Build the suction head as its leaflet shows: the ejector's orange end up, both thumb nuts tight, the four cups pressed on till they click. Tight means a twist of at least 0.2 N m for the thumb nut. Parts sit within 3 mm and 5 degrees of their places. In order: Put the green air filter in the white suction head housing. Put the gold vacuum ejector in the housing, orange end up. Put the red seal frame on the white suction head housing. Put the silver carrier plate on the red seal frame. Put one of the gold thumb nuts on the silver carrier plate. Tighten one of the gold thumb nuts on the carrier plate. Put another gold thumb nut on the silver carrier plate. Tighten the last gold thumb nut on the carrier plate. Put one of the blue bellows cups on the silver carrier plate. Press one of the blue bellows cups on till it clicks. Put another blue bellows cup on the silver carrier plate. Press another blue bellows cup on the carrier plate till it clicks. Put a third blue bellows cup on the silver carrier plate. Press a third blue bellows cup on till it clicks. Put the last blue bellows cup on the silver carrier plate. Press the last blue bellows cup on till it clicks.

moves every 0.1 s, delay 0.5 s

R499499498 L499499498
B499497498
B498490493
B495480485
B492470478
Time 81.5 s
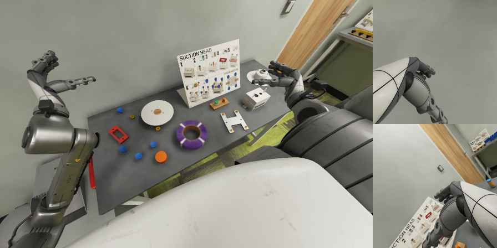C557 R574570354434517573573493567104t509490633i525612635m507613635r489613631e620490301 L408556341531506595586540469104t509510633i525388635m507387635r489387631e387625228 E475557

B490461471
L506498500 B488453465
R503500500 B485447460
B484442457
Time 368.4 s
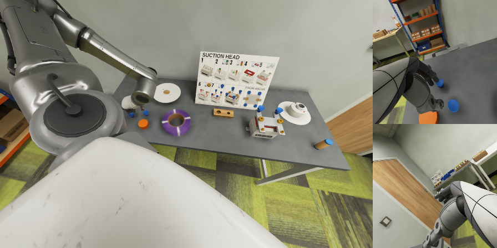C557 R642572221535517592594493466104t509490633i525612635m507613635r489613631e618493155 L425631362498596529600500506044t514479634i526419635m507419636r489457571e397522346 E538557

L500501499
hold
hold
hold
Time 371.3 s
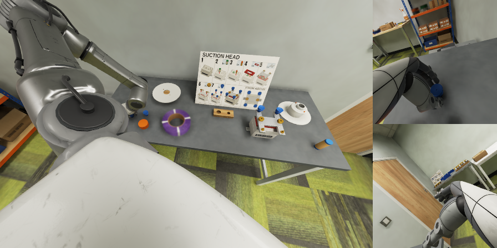C557 R642572221535517592594493466104t509490633i525612635m507613635r489613631e618492154 L415647364495596529599500515034t515474634i526423635m506425635r489457571e400529350 E538557

Lt500497499i499501500m500501500
Lt501490497i499503499m500502498r500500498
Lt501487497i500505499m500503498r500500497
L500496499t501489497r500500497
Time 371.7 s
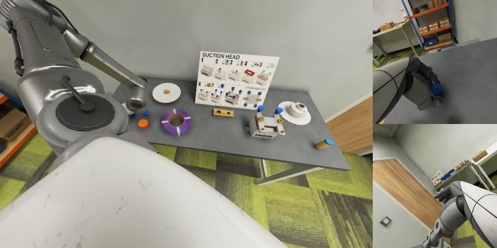C557 R642572221535517592594493466104t509490633i525612635m507613635r489613631e618492155 L415647364495596529599500515025t515470634i526428635m506430635r489457571e400529350 E538557

L500492499t500490498i500506499m500505499r500500497
L499488499t500491498r500500497
L499486499t500491498r500500497
L500487499t500490497i499507498m500505498r500500497
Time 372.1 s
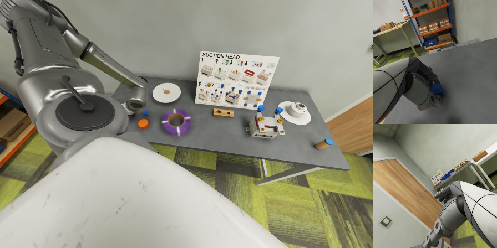C557 R642572221535517592594493466104t509490633i525612635m507613635r489613631e618492155 L415647364495596529599500515022t515468634i525429635m506431635r489457570e400529350 E538557

L500490500t501489497r500499497
L500494500t501490497r500499497
Lt500490498r500499497
Lt500489498r500499498
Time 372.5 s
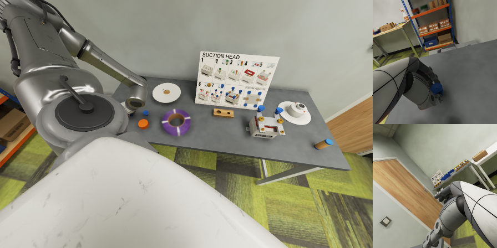C557 R642572221535517592594493466104t509490633i525612635m507613635r489613631e618492154 L415644364495596529599500515020t516467634i526430635m507432635r489457567e398527348 E538557

Lt500489497
L501499499t501488497m500505499r500498499
L510497496t501488496i498507498m500506498
L523495493t501488496
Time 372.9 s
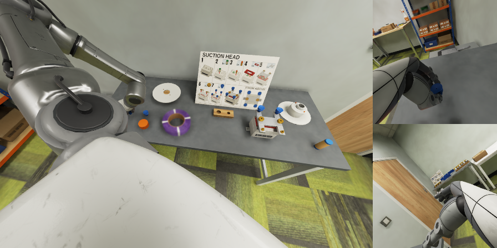C557 R642572221535517592594493466104t509490633i525612635m507613635r489613631e618492155 L415640364495596529599500515019t516467634i526431635m507432634r489456563e396525345 E538557

L537492491t501488496
L547490489t501487496i499508498e531506525
L552490487t501486496m500507498e537507528
L553489487t501486496e542509527
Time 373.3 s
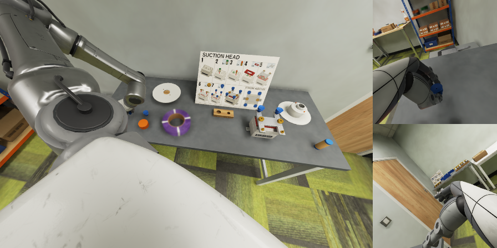C557 R642572221535517592594493466104t509490633i525612635m507613635r489613631e618492155 L415640364495596529599500515018t516466634i526431635m507433635r489454561e396525345 E538557

L553489487t501486496i499508498e546508526
L553489487t501486496
L553489487t500486496
L553490487t500486496
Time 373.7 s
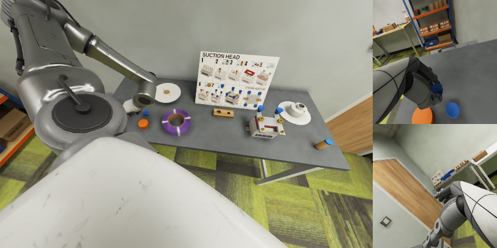C557 R642572221535517592594493466104t509490633i525612635m507613635r489613631e618492155 L430637361495596529599500515017t516465634i525431635m507433635r489453560e404527352 E538557

L553490488500503499500t500486496
L553489489500506500500t500486496
L552489488500516500500t500486496e559500507
L551490488499527500500t500486496
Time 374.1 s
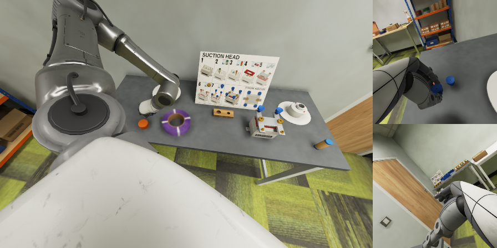C557 R642572221535517592594493466104t509490633i525612635m507613635r489613631e617493154 L453633355495595529599501515017t516465634i526432635m507434635r489453560e424531363 E538557

L549490488500535501500t500486496
L548490488500538501500t500486496
L548490489500539500500t500486496
L548490489500539500500t500486496
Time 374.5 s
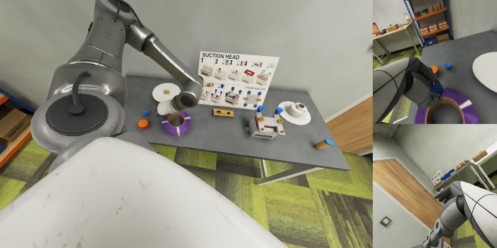C557 R642572220535517592594493466104t509490633i525612635m507613635r489613631e617493154 L479627349497595530600501508016t516465634i526432635m507434635r489453560e452534370 E538557

L549490490501539500500t500486496e540481488
L549491490501540500500t500486496
L549491490501540500500t500486496
L549491491501539500500t500486496
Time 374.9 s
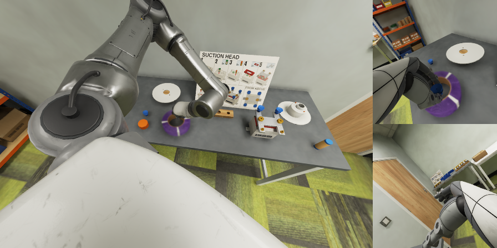C557 R642572220535517592594493466104t509490633i525612635m507613635r489613631e617492154 L498624345508596528593503463016t516465634i526432635m507434635r489453560e470532369 E538557

L549491491501539500500t500486496
L549492491501540499500t500486496
L550492491501540499500t500486496e500478494
L550493491500540499500t500486496e498480494
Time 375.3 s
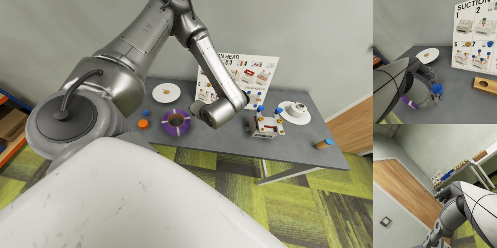C557 R642572220535517592594493466104t509490633i525612635m507613635r489613631e617493154 L521620340521596519557504418016t516465634i526432635m507434635r489453560e487525365 E538557

L551494491500540499500t500486496e496484496
L551494492500539498500t500486496e496488497
L551496492500539498500t500486496e502490495
L550497492500538498500t500486496e510492492
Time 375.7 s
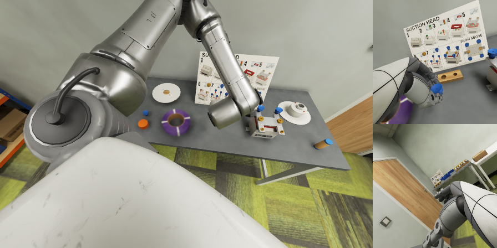C557 R642572220535517592594493466104t509490633i525612635m507613635r489613631e617493155 L543617335527596506501506400016t516465634i526432635m507434635r489453560e493517360 E538557

L547499493500531498500t500486496e518496490
L541502493499522498500t500486496e524500488
L527506496499512498500t500486496m499506497e519506492
L512509498499505498500t500486496e510511499
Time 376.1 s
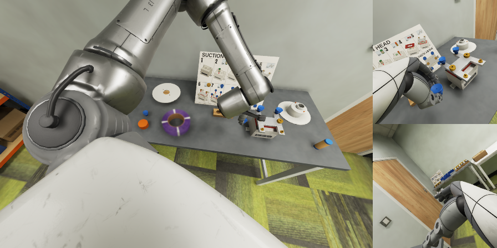C557 R642572220535517592594493466104t509490633i525612635m507613635r489613631e617492155 L569615330525596489439507421016t516465634i526432635m507434635r489453560e495508357 E538557

L502507500t500486496e503511503
Lt500486496
L498500502t500486496m500505498
Lt500486496
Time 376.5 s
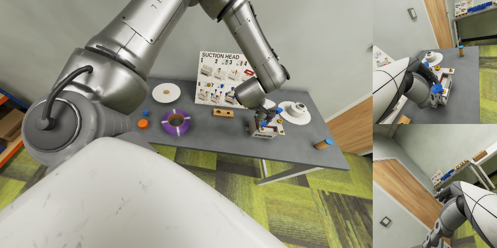C557 R642572220535517592594493466104t509490633i525612635m507613635r489613631e617492154 L586615325520596480414507450016t516465634i526432635m507434635r489453560e502506352 E538557

Lt500486496
Lt500486496
Lt500486496
Lt500486496
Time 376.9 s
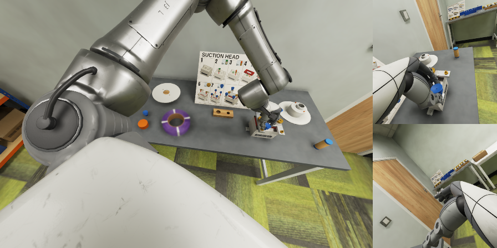C557 R642572220535517592594493466104t509490633i525612635m507613635r489613631e617492154 L590618325520596479412508454016t516465634i526432635m506434634r489453560e505509352 E538557

Lt500486496
L497499500t500486496
Lt500486496
Lt500486496
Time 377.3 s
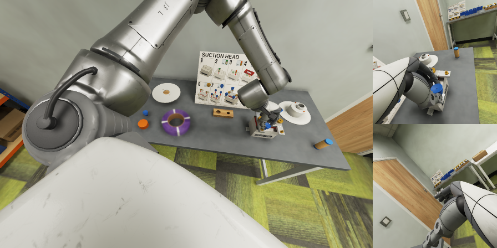C557 R642572220535517592594493466104t509490633i525612635m507613635r489613631e617492155 L590618325520596479412508454016t516465634i526432635m507434634r489453560e504509352 E538557

Lt500486496
Lt500486496
Lt500486496
L498500502t500486496
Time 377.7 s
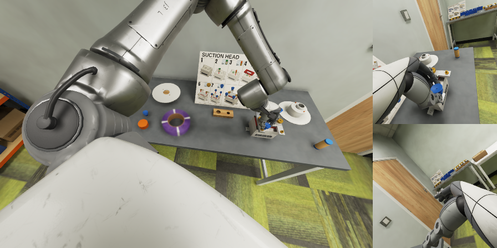C557 R642572220535517592594493466104t509490633i525612635m507613635r489613631e617492155 L589618325520596479412508454016t516465634i526432635m507434634r489453560e504509352 E538557

L498502503501500500500t500486496
L498504502t499486496
L499505500t499486496
L499505499t499486496
L499505499t499486496
Lt499487496
Lt499486495
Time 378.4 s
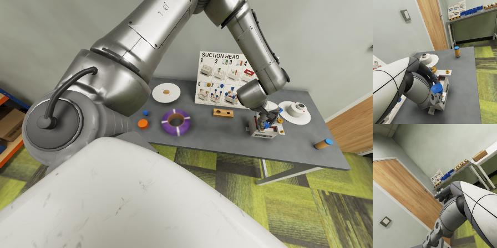C557 R642572220535517592594493466104t509490633i525612635m507613635r489613631e617492155 L589619326520596479412509454016t516465634i526432635m507434634r489453560e504510353 E538557

Lt499486495
Lt499490497i499506498m500503499
Lt499492498i499504499m500502499
Lt500497500i500502500m500501500
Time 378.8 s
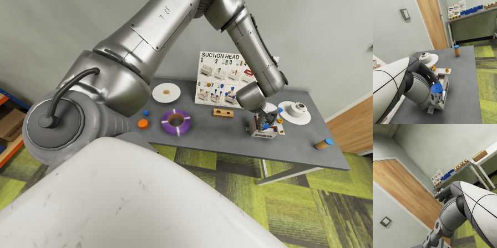C557 R642572220535517592594493466104t509490633i525612635m507613635r489613631e617492155 L590621326520596479412509454017t516466634i526432635m507434634r489453560e505512353 E538557

L498499500500500499500t500499500i500501500m500501500
Lt500499500i500501500m500500499
L498499500501500498500t500500499i499500499m500499499
L498498499i499499499
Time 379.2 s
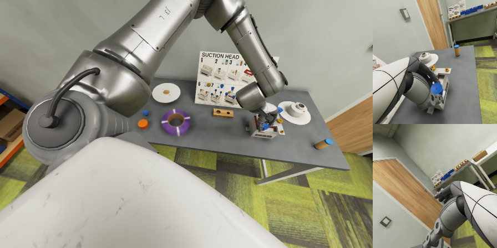C557 R642572220535517592594493466104t509490633i525612635m507613635r489613631e617492155 L589621326520596480412509454020t516468634i526430636m506433635r489453560e505512353 E538557

Lt500502499i499497499m500497500
L498497499501500499500t499506500i499493500m500492501r500502503
L498496500501500498500t499509500i499491500m500490501r500503507
L498494500t499506500i500495500m500493501r500503507
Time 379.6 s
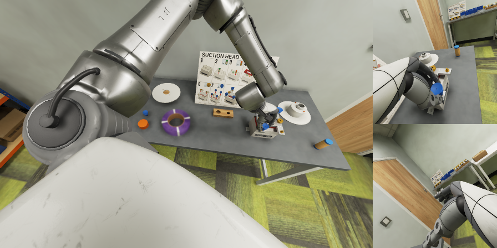C557 R642572220535517592594493466104t509490633i525612635m507613635r489613631e617492155 L589621326522596480412510454023t515470635i527429636m506432634r489453560e503514354 E538557

L499492500500499499500t500502500i500499500r500501506
L499488499501499498500r500500504
L498486498i500501500r500500503
L495489495r500500502
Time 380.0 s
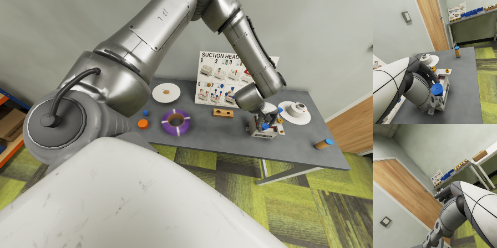C557 R642572220535517592594493466104t509490633i525612635m507613635r489613631e617492155 L589621326523596481412512454032t515473634i526424635m506426635r489455562e503514355 E538557

L492494493500500499500
L489498489501500498500
L488500488501500497500
L491503491
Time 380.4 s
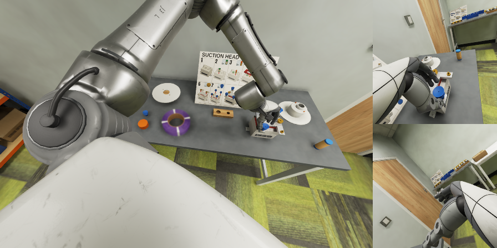C557 R642572220535517592594493466104t509490633i525612635m507613635r489613631e617492155 L589616326525595482413515453039t514477634i525421635m506422635r489456570e501512355 E538557

L495506495501500499500
L498508497
L498509499
L498507500
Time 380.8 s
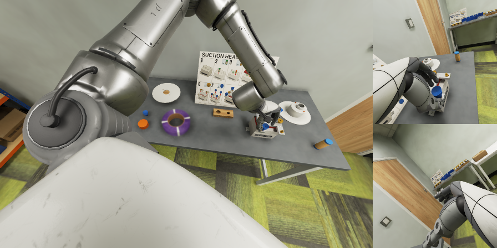C557 R642572220535517592594493466104t509490633i525612635m507613635r489613631e617492155 L586615322528595483413517453039t514477634i525421635m506422635r489456571e498513357 E538557

L498508500499500500500m500500501
L498509500e504506500
L498509499m500500502
L498509499
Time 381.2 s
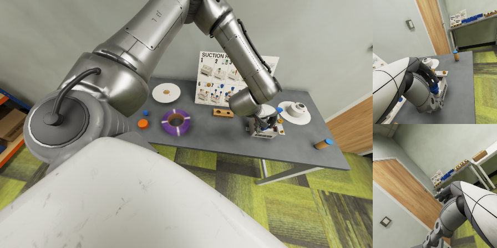C557 R642572220535517592594493466104t509490633i525612635m507613635r489613631e617492155 L585617321529595484413519454039t514477634i525421635m506422635r489456571e498516358 E538557

Lm499500503
Lm499500504
hold
L496506500498499502500t500502500i500498500m499497504
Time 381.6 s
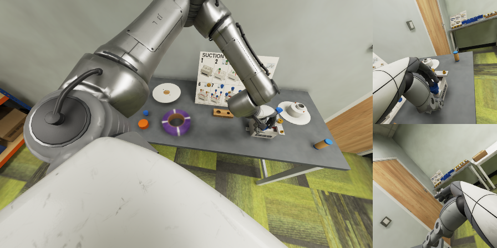C557 R642572221535517592594493466104t509490633i525612635m507613635r489613631e617493155 L586618321530594485414520454039t514477634i525421635m507422633r489456571e499519359 E538557

L490497502499495501500m499496504
L481488505499490501500m499496503
L466486509498480502500t500501500e486491503
L452489511498471502500m500501498e487496504
L445495512498467502500e490503505
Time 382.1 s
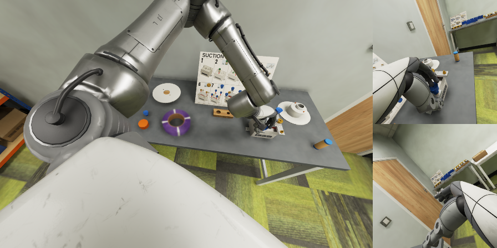C557 R642572221535517592594493466104t509490633i525612635m507613635r489613631e618493155 L586618321531594485414521454039t514477634i525421635m507422634r489456571e499519359 E538557

L446499513498466502500e494508505
L446503515498465502500e496513505
L447505515498465502500e497516505
L447506515498465502500e496517506
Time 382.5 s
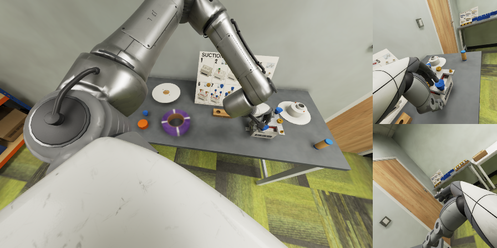C557 R642572220535517592594493466104t509490633i525612635m507613635r489613631e616492154 L575614324532594491426519435044t514478634i526420635m506418638r489456571e492516360 E538557

L446507515498465502500
L445508515497465501500e487518507
L446509515497465501500e490507504
L447509515498464501500e497495500
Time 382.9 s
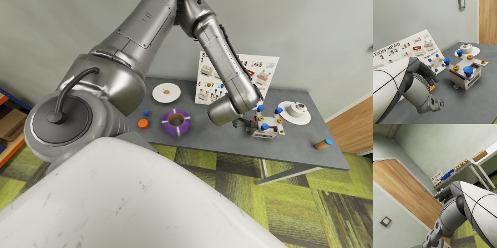C557 R642572220535517592594493466104t509490633i525612635m507613635r489613631e617492155 L552614331532595503467515407043t514479634i525420635m506419636r489456571e489521363 E538557

L448509515498464500500e494490500
L448509515498465499500e478499505
L447509516498465499500e464507508
L445510516498464499500
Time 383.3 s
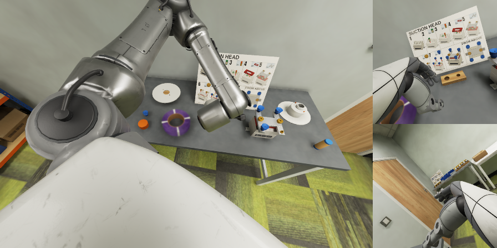C557 R642572220535517592594493466104t509490633i525612635m507613635r489613631e617493155 L532617337528595513510510401043t514479634i525419635m506419636r489456571e484527366 E538557

L446510516498464499500
L447510515499465499500
L448510515499466498500
L447509514500469498500
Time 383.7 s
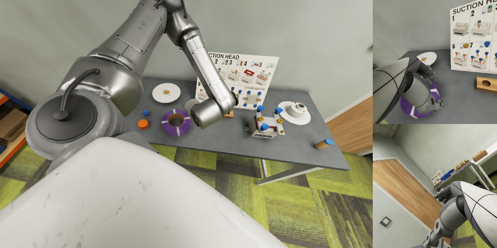C557 R642572220535517592594494466104t509490633i525612635m507613635r489613631e617493155 L510621344520595522558506419043t514479634i525419635m506419636r489456571e478526367 E538557

L447509514500474499500e446496492
L447509514500484499500e446496487
L447509514500494500500e444498483
L446508514e448495480
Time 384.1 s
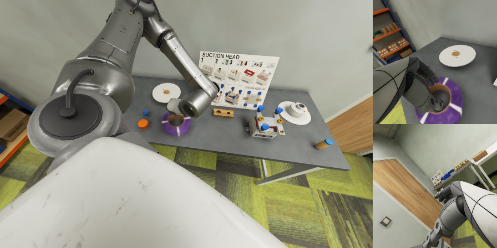C557 R642572220535517592594493466104t509490633i525612635m507613635r489613631e617492154 L487625351509596527591503459043t514479634i525419635m506419636r489456571e457529370 E538557

L448507514
L454506512500500500500
L462506509
L476508506
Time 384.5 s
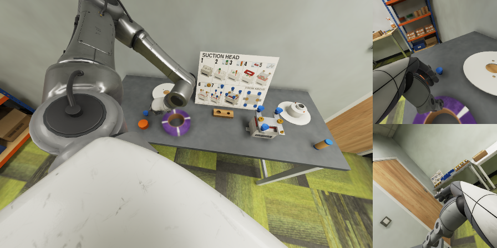C557 R642572220535517592594493466104t509490633i525612635m507613635r489613631e617492155 L462630358501596529600500496043t514479634i525419635m506419636r489456571e426529364 E538557

L489509503
L497506502
hold
hold
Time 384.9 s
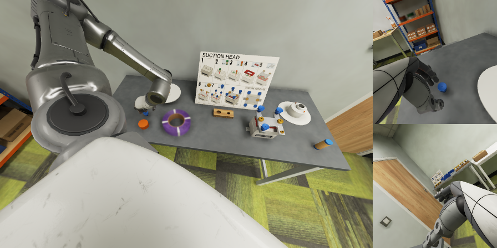C557 R642572220535517592594493466104t509490633i525612635m507613635r489613631e618493154 L441634364501596528600500497043t514479634i525419635m506419636r489456571e408526355 E538557

L499499498
hold
hold
L501500499
